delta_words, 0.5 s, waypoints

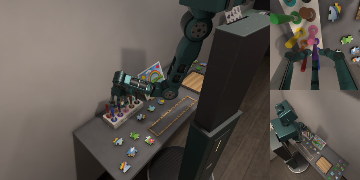R -150 736 747, -14 99 -9, 11 -8 -99, 24, tips 0 -20 152, 18 10 152, -17 10 152. Base. Camera 873, -4 64 77, 100 7 0

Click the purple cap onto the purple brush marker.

R up 22 open 1t500499500i500500500m500500500 B500500500
